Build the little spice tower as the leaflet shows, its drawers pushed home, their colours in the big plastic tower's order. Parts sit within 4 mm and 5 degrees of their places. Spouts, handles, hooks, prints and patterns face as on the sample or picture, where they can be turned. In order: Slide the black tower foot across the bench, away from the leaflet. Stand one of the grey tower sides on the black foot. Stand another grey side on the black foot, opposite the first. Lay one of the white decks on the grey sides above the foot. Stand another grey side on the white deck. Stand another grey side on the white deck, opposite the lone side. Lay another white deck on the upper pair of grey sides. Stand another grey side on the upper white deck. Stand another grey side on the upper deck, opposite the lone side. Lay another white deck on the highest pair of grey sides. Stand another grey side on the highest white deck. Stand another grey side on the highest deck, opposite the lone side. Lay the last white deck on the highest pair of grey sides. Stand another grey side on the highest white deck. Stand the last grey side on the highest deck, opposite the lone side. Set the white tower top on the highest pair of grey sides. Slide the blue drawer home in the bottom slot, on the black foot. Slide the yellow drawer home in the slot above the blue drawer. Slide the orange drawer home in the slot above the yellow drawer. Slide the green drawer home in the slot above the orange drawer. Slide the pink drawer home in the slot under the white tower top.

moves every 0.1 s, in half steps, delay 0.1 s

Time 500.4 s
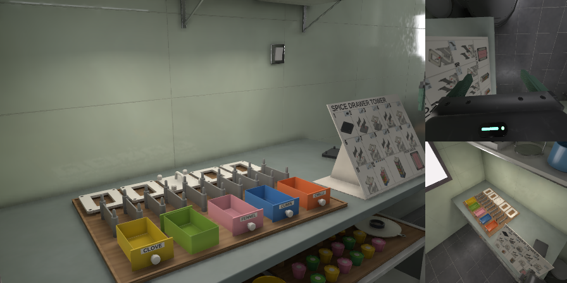C514 R684548515500600500563500422110e754469572

hold
R502496501
R502486501e500488500
R500474500e500472500
R499464502e500462500
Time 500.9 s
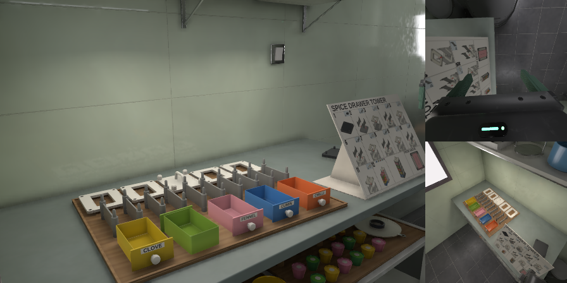C514 R684546515500600500563500422110e754468572

R501454503e500460500
R502448501e501460503
R502454501e500460500
R500460500e500460500
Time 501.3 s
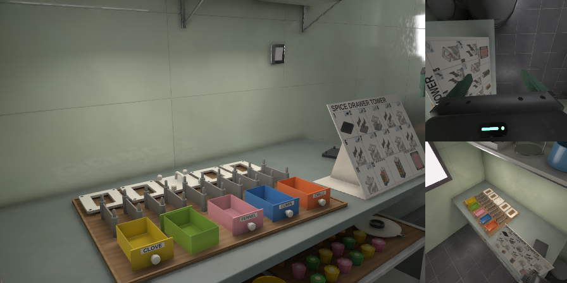C514 R684535515500600500563500422110e754459572

R500460500e500460500
R501458503e500460500
R501458503e500460500
R502462501e500460500
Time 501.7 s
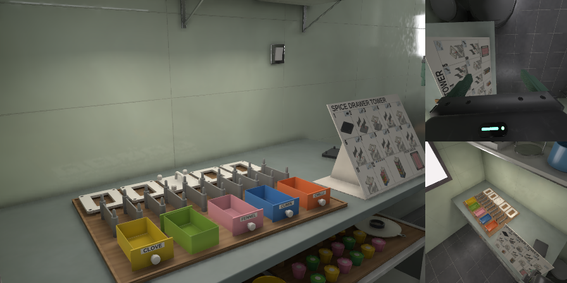C514 R684526516500600500563500422110e754450572

R500464500e500460500
R500460500e500460500
R501460503e500460500
R501460503e500460500
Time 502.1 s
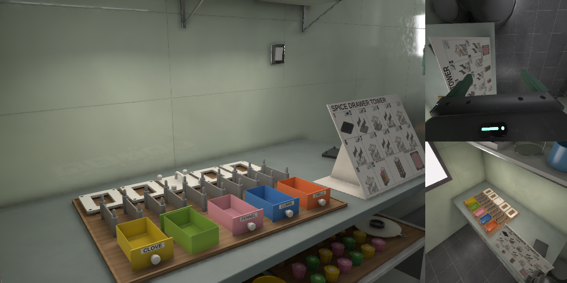C514 R684518515500600500563500422110e754441572

R502460501e500460500
R500462500e500460500
R500468500e498460499
R501478503e499468497
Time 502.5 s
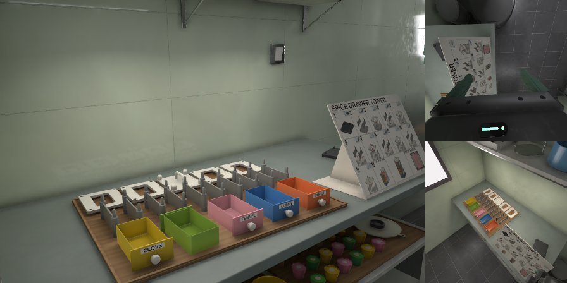C514 R684509515500600500563500422110e754432572

hold
hold
R500498500
hold
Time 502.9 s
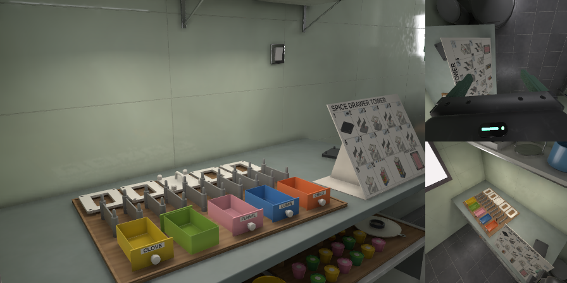C514 R684508516500600500563500422110e754428572

hold
R494476513500500500460
R483458526500502500460
R465464552500510500460
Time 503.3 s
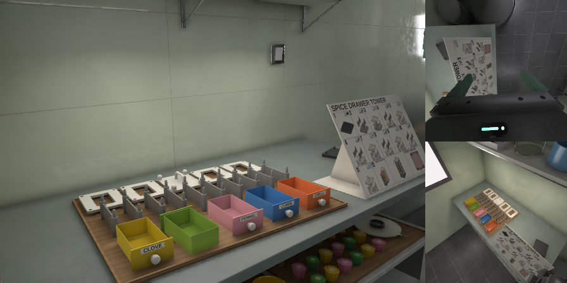C514 R682504517500600500563500422110e754428572

R450482572500518500500
R442506582500524500500
R443530580500528500469
R446546577502530501500
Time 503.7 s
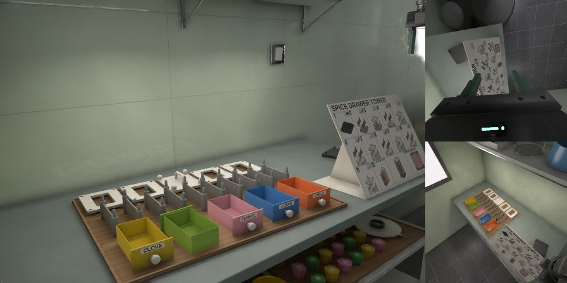C514 R671503533501600499551499414060e753428575

R449552574502532501500
R450556570501534503500
R453560569501534503500
R455560568502536501500
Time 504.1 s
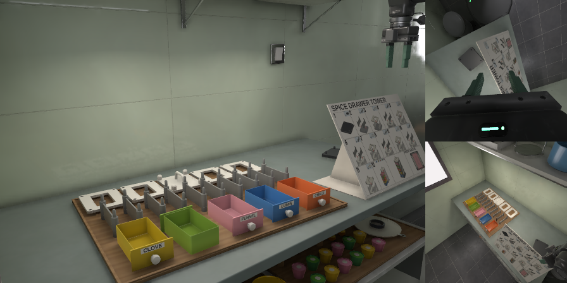C514 R660515549500600500527500404056e746429574

R454560565500536500500
R455560563500534500500
R456560564502534501500
R459562562501536503500
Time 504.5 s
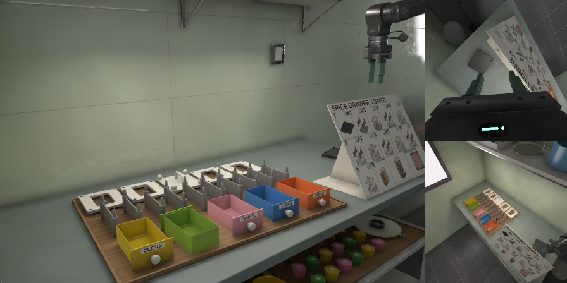C514 R649529563501600500501500400056e734432574

R460564561501536503500
R460564561500534500500
R458566560500534500500
R458570560501536503500
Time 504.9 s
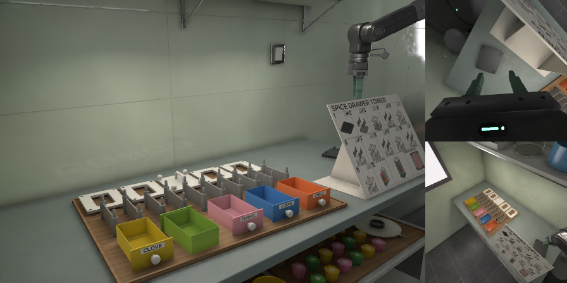C514 R639543577501600499473500404056e721437575

R460572559501534503500
R463574555500532500500
R465578552500530500500
R468578547501526503500
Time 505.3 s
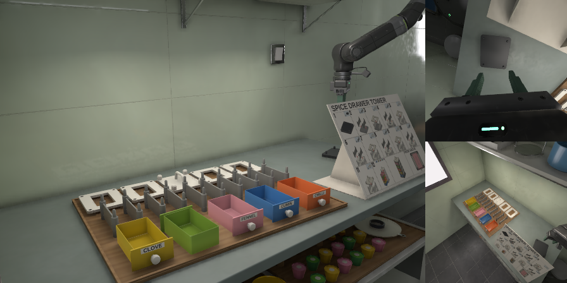C514 R630560590501600500449500414056e705445579

R475576538501522503500
R486560523500516500500
R494542511500510500500
R501520503501506503500
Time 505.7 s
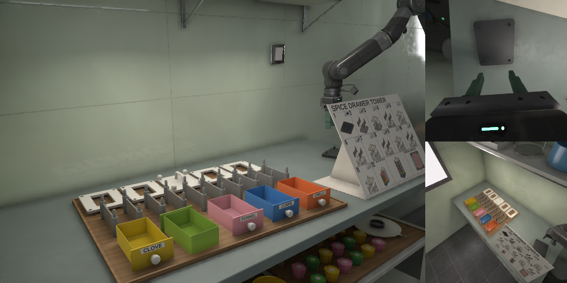C514 R625576597501600500437500422056e693454582

hold
R503498499
hold
hold
hold
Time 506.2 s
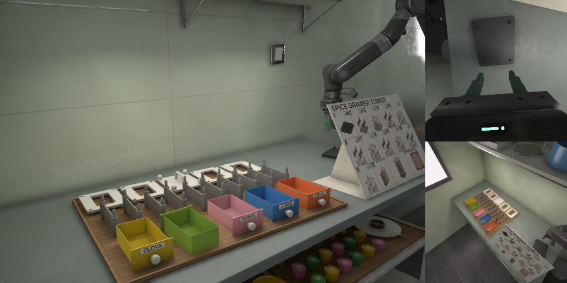C514 R625578597500600500436500423056e691456582

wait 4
R504496499
hold
R504496499
hold
hold
R503520499
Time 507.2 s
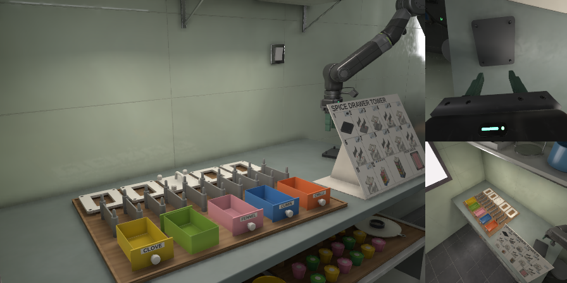C514 R625577597500600500436500423056e692455582

R503542499
R503556499
R505556497
R505550497
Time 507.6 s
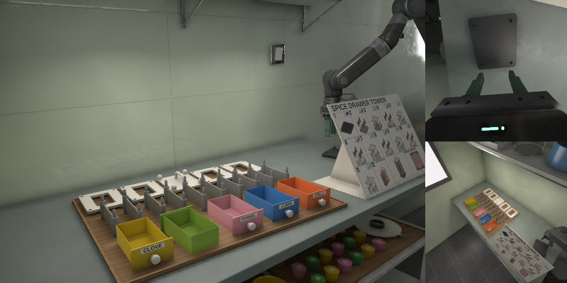C514 R625585597500600500436500423056e687459582

R504540499500498500500
R504532499
R503528499
R503524499
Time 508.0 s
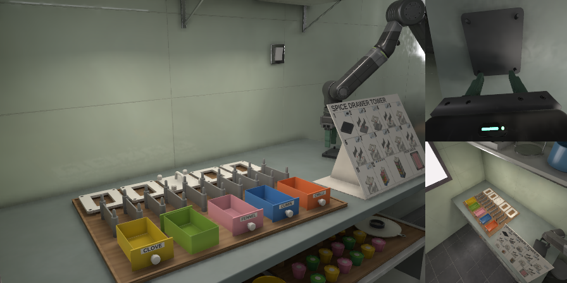C514 R625595597500600500436500423056e682465582

R502522501
R502512501
R502502501
hold
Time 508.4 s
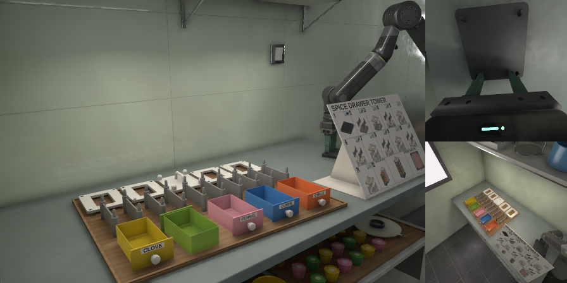C514 R625600597500600500436500423056e680468582

hold
R503498499500500500534
hold
hold
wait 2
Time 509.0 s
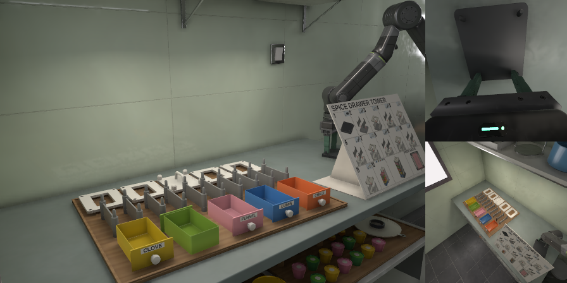C514 R625600596500600500436500423071e680468582

hold
hold
hold
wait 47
R501498498500508500500
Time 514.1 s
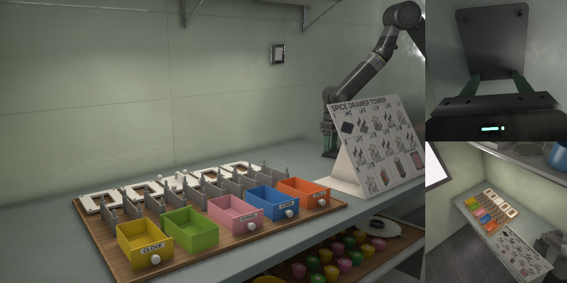C514 R625600596500600500437500423074e680468582

R497498497500516500500
R495498496500518500500
R495498496500518500500
R495498496500520500500
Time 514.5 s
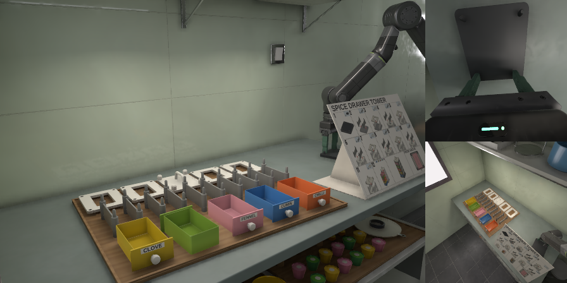C514 R624600596500600500429500430074e680468581

R495498496498520499500
R495498496498520499500
R496498494500520500500
R497498495500518500500
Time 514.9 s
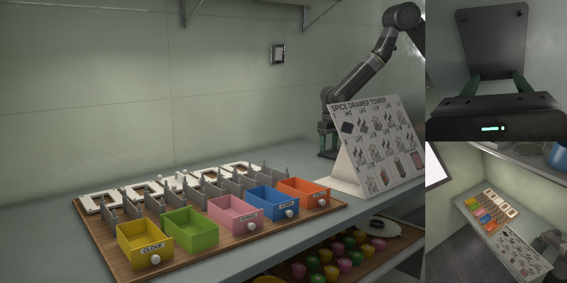C514 R623600595500600500419500442074e679469581

R497498497498518499500
R495498496498520499500
R495498496500520500500
R496498494500518500500
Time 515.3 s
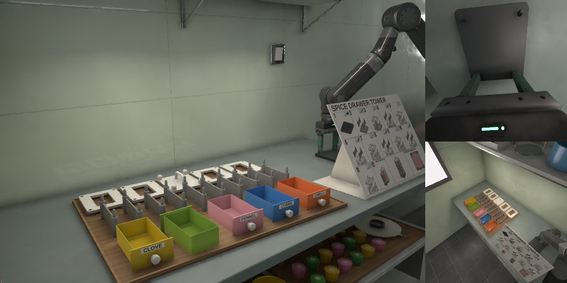C514 R622600594500600500411500454074e679469580

R495498496498520499500
R495498496498520499500
R496498494500520500500
R496498494500518500500
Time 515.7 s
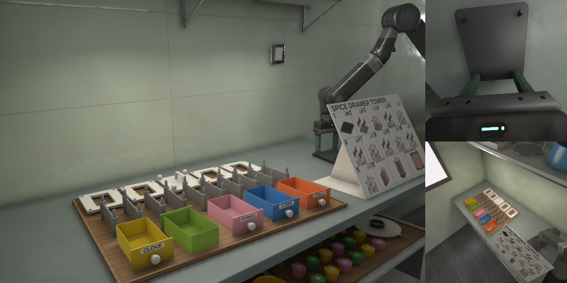C514 R620600594500600500406500467074e678470580

R495498496498518499500
R497498497498520499500
R497498497498520499500
R497498495498518499500
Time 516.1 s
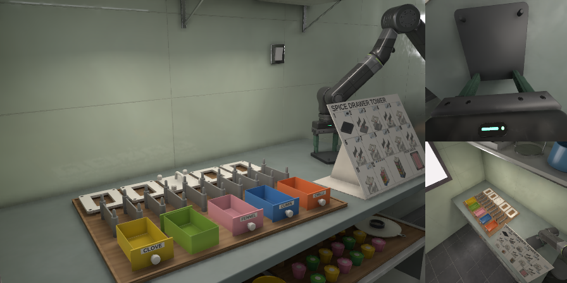C514 R619600593500600500402500482074e678471579

R495498496500518500500
R495498496500518500500
R495498496498520499500
R497498497498520499500
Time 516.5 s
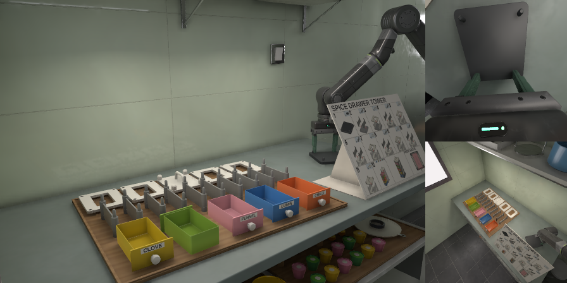C514 R617600592500600501400500495074e677472579

R497498497500520500500
R497498497500518500500
R495498496498518499500
R495498496497520501500
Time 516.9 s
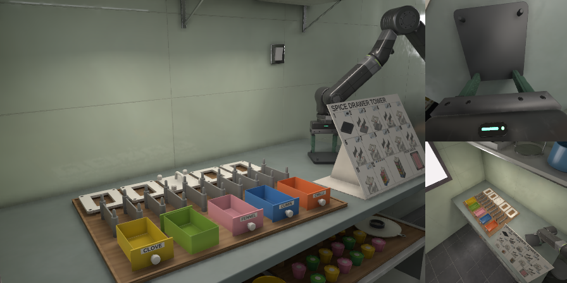C514 R616600591500600501401500510074e677472578

R495498496497520501500
R496498494498518499500
R496498494500518500500
R495498496499520502500
